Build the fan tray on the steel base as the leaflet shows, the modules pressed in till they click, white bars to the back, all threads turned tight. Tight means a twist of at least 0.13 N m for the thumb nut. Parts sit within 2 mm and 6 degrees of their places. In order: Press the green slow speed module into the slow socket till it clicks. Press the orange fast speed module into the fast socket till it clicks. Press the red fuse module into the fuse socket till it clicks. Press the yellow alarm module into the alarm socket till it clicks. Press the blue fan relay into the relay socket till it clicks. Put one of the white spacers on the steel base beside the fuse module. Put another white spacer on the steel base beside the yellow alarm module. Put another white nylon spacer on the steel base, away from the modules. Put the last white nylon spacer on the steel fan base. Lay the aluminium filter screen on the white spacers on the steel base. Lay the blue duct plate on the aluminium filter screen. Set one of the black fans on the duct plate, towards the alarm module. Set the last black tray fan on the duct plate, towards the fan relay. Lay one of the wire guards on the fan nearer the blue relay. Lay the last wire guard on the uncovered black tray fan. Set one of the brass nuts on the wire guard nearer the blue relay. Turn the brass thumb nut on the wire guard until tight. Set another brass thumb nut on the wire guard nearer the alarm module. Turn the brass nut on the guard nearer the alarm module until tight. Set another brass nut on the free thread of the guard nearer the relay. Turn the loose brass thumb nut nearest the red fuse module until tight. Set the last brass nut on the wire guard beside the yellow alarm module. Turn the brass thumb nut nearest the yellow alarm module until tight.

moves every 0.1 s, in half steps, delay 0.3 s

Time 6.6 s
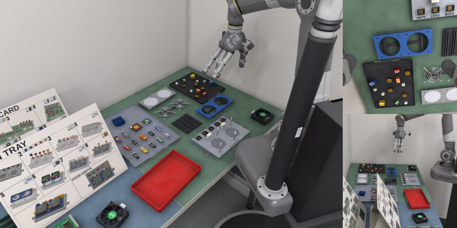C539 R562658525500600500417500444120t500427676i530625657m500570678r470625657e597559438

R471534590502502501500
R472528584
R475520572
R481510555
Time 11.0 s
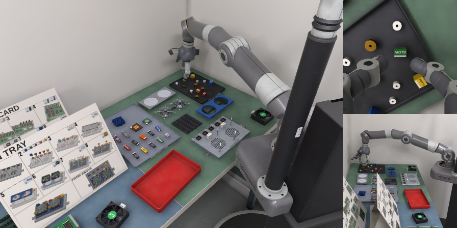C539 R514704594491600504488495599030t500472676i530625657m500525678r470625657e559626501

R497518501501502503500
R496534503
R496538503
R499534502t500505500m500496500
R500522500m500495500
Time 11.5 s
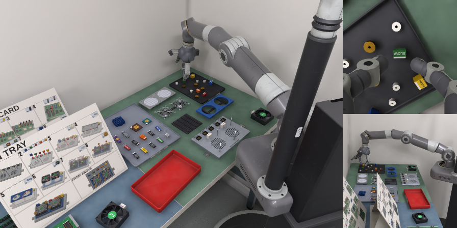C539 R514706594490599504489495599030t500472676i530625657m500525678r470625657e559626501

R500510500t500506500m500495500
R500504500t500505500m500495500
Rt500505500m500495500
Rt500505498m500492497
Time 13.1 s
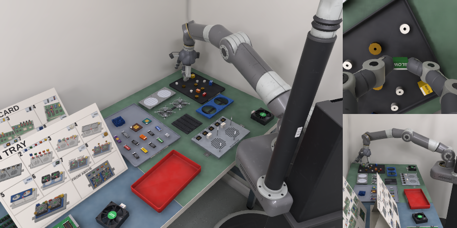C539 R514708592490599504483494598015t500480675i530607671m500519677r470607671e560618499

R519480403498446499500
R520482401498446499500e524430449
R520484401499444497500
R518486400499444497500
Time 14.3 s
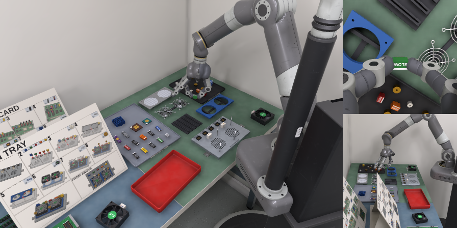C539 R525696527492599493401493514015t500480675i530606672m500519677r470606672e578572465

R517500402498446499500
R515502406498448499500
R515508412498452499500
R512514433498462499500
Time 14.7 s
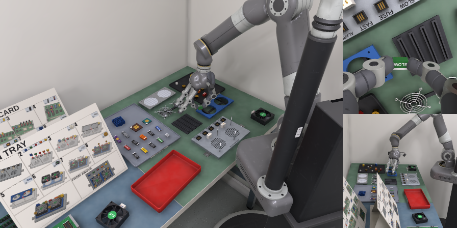C539 R529695504496599490405493470015t500480675i530606672m500519677r470606672e584565453

R507516457498476499500
R504510482498490499500
R502504496
R500500500498500499500
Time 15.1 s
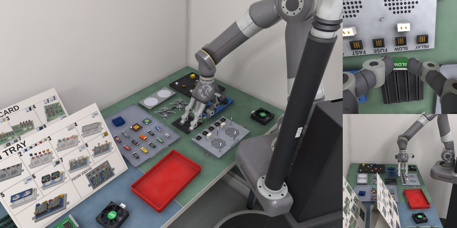C539 R533697485500599489422493438015t500480675i530606672m500519677r470606672e587561444

hold
hold
R500512500500498500500
R502524501
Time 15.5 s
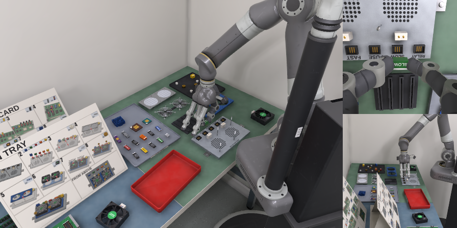C539 R533698482501599489425493434015t500480675i530606672m500519677r470606672e587561444

R502528501499496497500
R500528500
R499530502
R500532500
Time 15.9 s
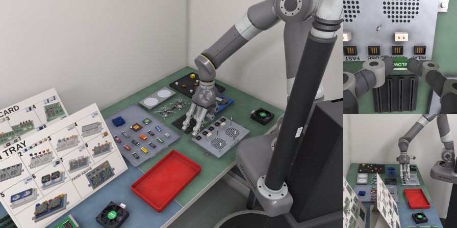C539 R533701482501599488426493433015t500480675i530606672m500519677r470606672e586562446

R500526500
R500516500
R502508501
R502506501
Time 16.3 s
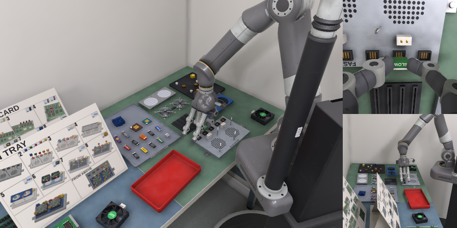C539 R533707482503599488427494432015t500480675i530606672m500519677r470606672e583564451

R500508500
R500508500
R500510500
R500514500
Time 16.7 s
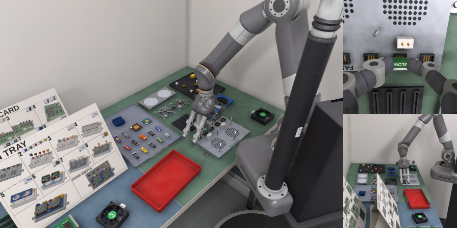C539 R533710482503599488427494432015t500480675i530606672m500519677r470606672e581565453

R500520500
R500524500
R500524500
hold
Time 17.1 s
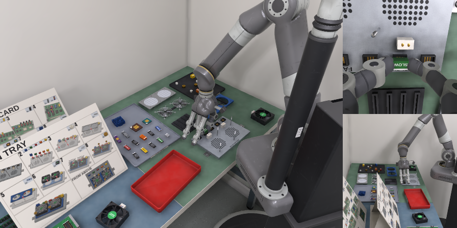C539 R533712482502599488427494432015t500481674i530606672m500519677r470606672e581566454

R498520499
hold
R498518499t500517493i500501499m500470486r500501499
R498508499t500506498i500501500m500489497r500501500
R498498499t500499500i500501500m500500501r500501500
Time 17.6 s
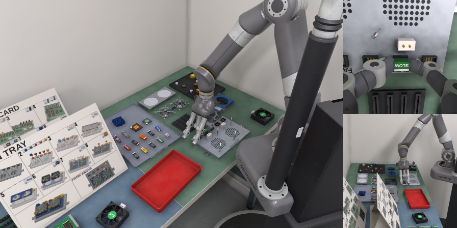C539 R533712482502599488427494432015t500482674i530606672m500520677r470606672e580566455

R498498499t500498500m500502500
Rt500498500m500503500
R500500500t500498499
R500496500t500500499
R499474502
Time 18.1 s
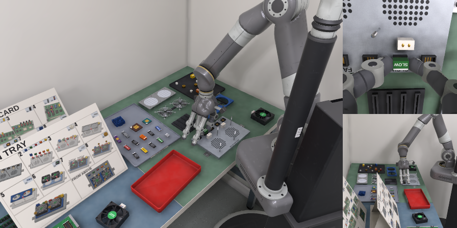C539 R533712482503599488427494432019t500479674i530606671m500521678r470606671e581566454

R500452509500504500500
R500442533500518500500i500503498r500503498
R499444564502534501500t500498501i500508494m500501500r500508494
R499458592504548500500t500497502i500514489r500514489
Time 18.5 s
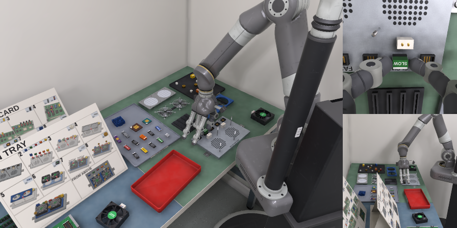C539 R533710483503599488427494432022t500478674i530605672m500523678r470605672e582565453

R498474607505556498500t500496502i500512492r500512492
R498488614505560498500i500511492r500511492
R497496616505562498500i500512490r500512490
R497502616508562497500i500508493r500508493
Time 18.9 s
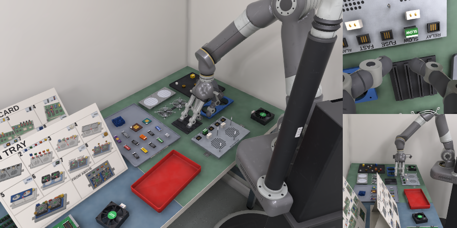C539 R533698496499599490413495452024t500477674i530608670m500524678r470608670e585563450

R498506614508560497500i500505495r500505495
R498510614506560496500i500504496r500504496e462538548
R497512616506560496500i500505496r500505496
R493518614506560496500
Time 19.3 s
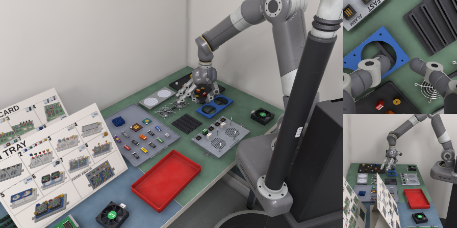C539 R532696522498600494400498498026t500474676i530621660m500524678r470621660e581569461

R495522610504558495500i500504496r500504496
R497526600504552495500i500501499r500501499
R497528587504546495500
R496528560504532497500
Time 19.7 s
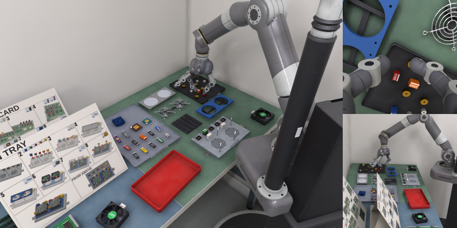C539 R532698544499600498407500538027t500474676i530623659m500524678r470623659e573579474

R496528536503520499500
R499518517
hold
hold
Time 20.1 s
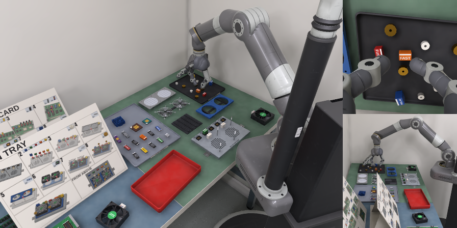C539 R532704566503600499430503572027t500474676i530625657m500524678r470625657e566593485

hold
R498514499500500500500
R500528500500502500500
R500532500
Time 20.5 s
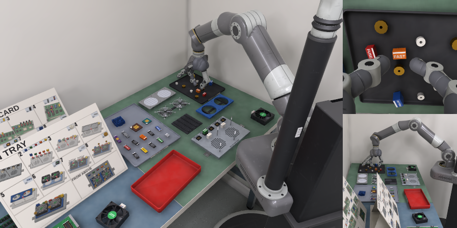C539 R531707569503600500433502574027t500474676i530625657m500524678r470625657e565595487

R501528498t500503500m500496500
R501518498t500504500m500495500
R500510500t500504500
Rt500504500m500495500
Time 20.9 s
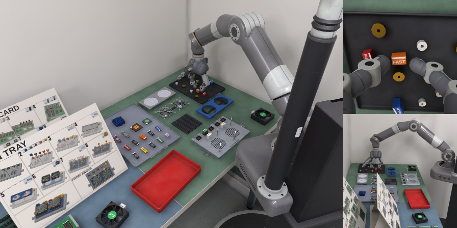C539 R531712569503600500434502575027t500474676i530625657m500524678r470625657e564597488

Rt500503499i500499501m500494498r500499501
Rt500513495i500495504m500479491r500495504
Rt500522490i500493506m500466482r500493506
Rt500525488i500493506m500463480r500493506
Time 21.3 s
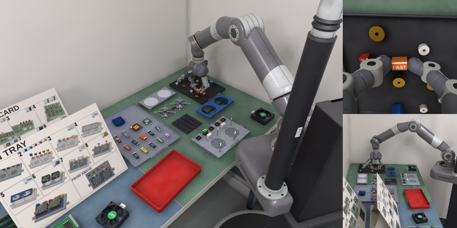C539 R531714568503600500434502575020t500477676i530625657m500520678r470625657e564598489

Rt500525489i500492506r500492506
R500492500i500492506r500492506
R500484500i500492506r500492506
R501472498i500492505m500463480r500492505
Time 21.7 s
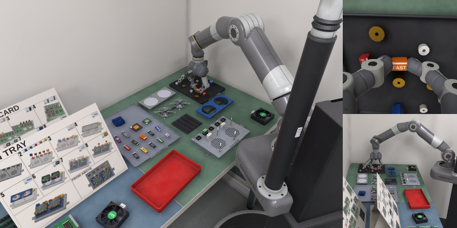C539 R531714568503600500434502575015t500479675i530619662m500518677r470619662e564598489

R502462496501502498500i500492505r500492505
R503452488501508498500
R506446478500516500500i500493504r500493504
R512444461500528500500
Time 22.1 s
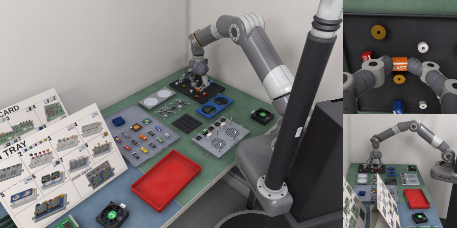C539 R531712568503600500434502575015t500480675i530611668m500518677r470611668e564597488

R516448441500538500500
R518460424500546500500
R520472414498554499500i500498501r500498501
R523484414498556499500
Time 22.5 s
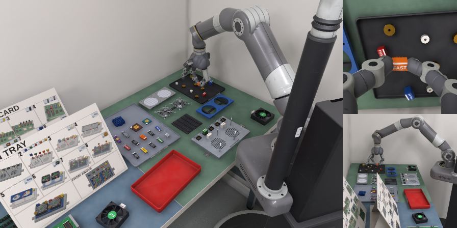C539 R533699563503600500444502583015t500480675i530601674m500518677r470601674e566588481

R523492414500558500500
R522498411500558500500
R522504411498556499500
R522510411498556499500
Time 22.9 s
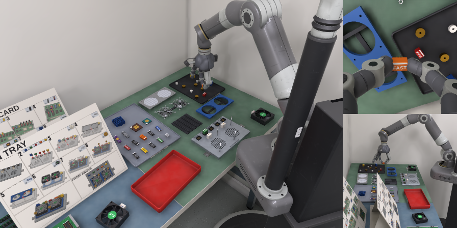C539 R537693545503600499481501598015t500480675i530599675m500518677r470599675e569576466

R523514414500558500500
R524518412500558500500
R521522413498556499500
R520528419498552499500
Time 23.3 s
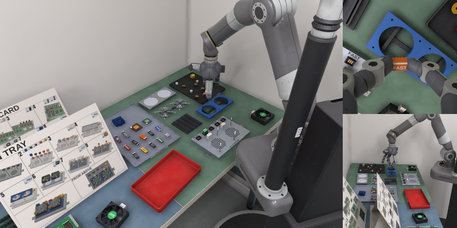C539 R542694525502600499525501597015t500480675i530599675m500518677r470599675e573567452

R519532427500548500500
R514532447500536500500
R508528468498522499500
R502518486498510499500
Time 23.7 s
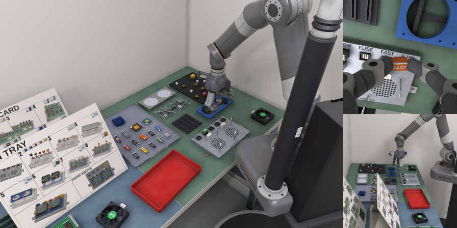C539 R547699506501600498564501577015t500480675i530599675m500518677r470599675e578563442

R500506496
hold
hold
R500514500500496500500
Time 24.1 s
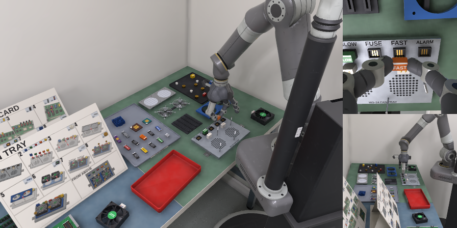C539 R549705497501600498578500563015t500480675i530599675m500518677r470599675e578562440

R502528501
R502526501500498500500
R502516501
R501508498
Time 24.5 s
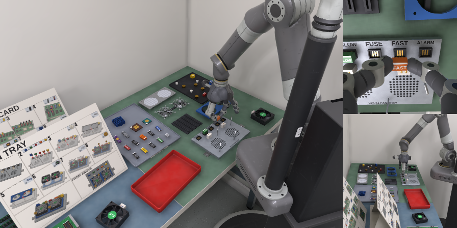C539 R549705497501600498577501563015t500480675i530599675m500518677r470599675e577562441

R500506500
R500508500
R500508500
R500510500
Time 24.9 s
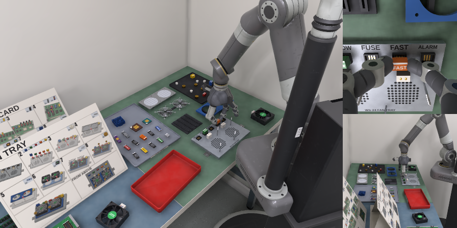C539 R549710497501600498576501565015t500480675i530599675m500518677r470599675e574564443

R500514500
R500520500
R500524500
hold
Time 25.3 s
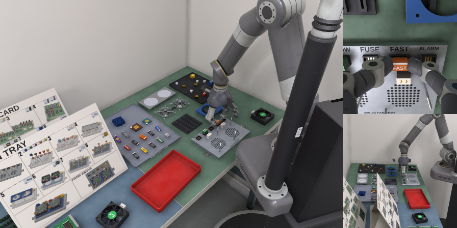C539 R549712497501600498576501565015t500480675i530599675m500518677r470599675e573564444

R500520500
hold
hold
R500508500t500512496m500481493
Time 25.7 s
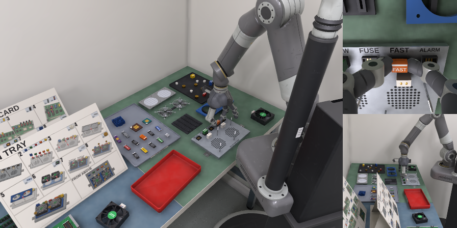C539 R549713497501600498576501565015t500480675i530599675m500518676r470599675e573565445

R500498500t500499500m500499500
R500498500t500499500m500501500
Rt500498500m500502500
Rt500497500m500502500
R499494502t500499501i500519488m500502502r500519488
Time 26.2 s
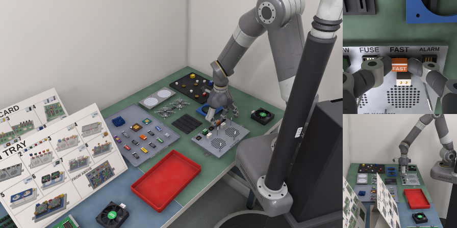C539 R549712497501600498576501565018t500478675i530599675m500519677r470599675e573565444

R499474502t500505499i500524483m500494499r500524483
R500450504500496500500t500514495i500515490m500481493r500515490
R498428519500482500500t500499500i500512490m500501500r500512490
R495418540500466500500t500496502m500507503
R491434562500448500500t500493503
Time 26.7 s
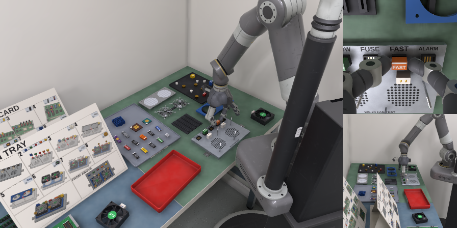C539 R549710498501600498576501565021t500476676i530613666m500521677r470613666e575564443

R488458578500434500500
R487480584498428499500
R487492584500426500500m500501500
R487502584502426501500e469526552
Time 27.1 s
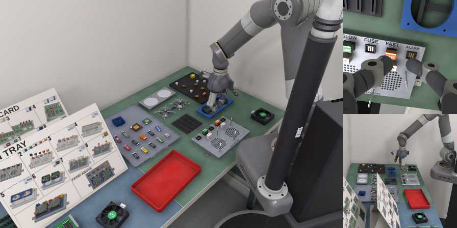C539 R548695504501600499562500578017t500478675i530623658m500519677r470623658e582561439

R487510584502428501500
R485518584501428503500
R488522583501428503500
R490526583502428501500
